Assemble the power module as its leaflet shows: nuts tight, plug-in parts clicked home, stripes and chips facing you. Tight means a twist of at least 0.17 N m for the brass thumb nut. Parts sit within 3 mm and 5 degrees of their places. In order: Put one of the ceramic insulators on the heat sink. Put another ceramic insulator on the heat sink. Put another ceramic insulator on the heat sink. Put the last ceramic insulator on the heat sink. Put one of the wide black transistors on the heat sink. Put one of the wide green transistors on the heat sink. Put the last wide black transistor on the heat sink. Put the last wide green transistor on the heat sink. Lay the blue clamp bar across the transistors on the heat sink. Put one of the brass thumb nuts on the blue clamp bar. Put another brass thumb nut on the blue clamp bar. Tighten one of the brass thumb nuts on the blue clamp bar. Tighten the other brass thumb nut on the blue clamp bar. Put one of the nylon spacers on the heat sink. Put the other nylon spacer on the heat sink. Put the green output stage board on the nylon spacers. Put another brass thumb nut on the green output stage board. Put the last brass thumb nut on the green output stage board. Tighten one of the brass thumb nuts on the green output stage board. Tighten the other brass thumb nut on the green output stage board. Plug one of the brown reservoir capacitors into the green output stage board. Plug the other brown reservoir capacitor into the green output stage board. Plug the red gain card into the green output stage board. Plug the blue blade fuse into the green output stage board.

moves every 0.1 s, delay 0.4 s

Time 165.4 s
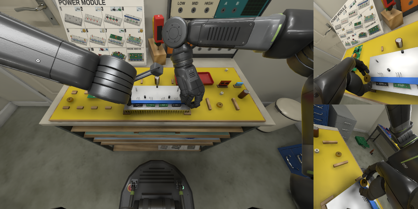C558 R532583310500600500552500414029t515525625i524569626m506568625r490540566l478539559e583524298 L472583310500600501552501414028t515474624i524432625m507432625r490460566l479461560e416498282 E500545

R501499498500502500500t500506500i500494500m500495500 L500499499500502500500t500496500i500504500m500505500
R500500499500503500500t500506500i500494500 L500500499500502500500t500496500
R500500500500507500500t500503500i499494500m500495500e501498499 L500500499500506500500t500496500i500504500m500505500
R500499499500525500500t500500499i499498499m500495500 L500499499500525500500t500496500i500504500m499500500
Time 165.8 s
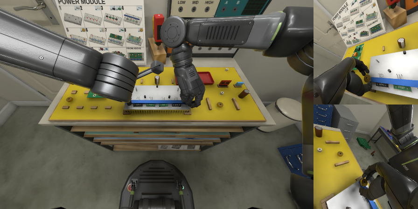C558 R532583310500600500553500415029t515525625i524569626m506568625r490540566l478539559e582523298 L472583310499600500553500415028t515474624i524432625m507432625r490460566l479461560e416498282 E500545

R500499499501545500500t500503499i499497499m500499500e523500491 L500499499500545500500t500501500i500504500m500499500e452516482
R500500499500555501500t501508498i499496499m500498499r500500499l501500499 L500500498500554500500i500505500
R500499499500555501500t502513497i499495499m500496497r500500497l501500497e535500483 L499499498500555500500t500496499i499501500m500503499e443529472
R500499499500549501500t501511497 L499499499500550499500t500490498i499503499m500505499r500499499l500500499
